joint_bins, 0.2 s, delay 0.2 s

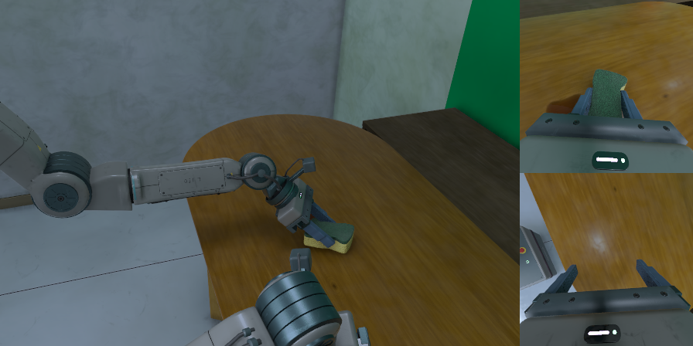R joints 20 7 97 24 -97 111, 627 -224 105, 32 30 -90, 93 -29 23, 110. L joints 32 -6 57 -159 46 -36, 803 96 24, 67 -36 -65, -48 -88 0, 50. Torso joints 774. Camera 421 -571 675, 27 79 -55, 95 -32 1

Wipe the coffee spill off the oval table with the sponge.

128 128 128 128 128 128 255 133 134 119 137 125 122 108 128
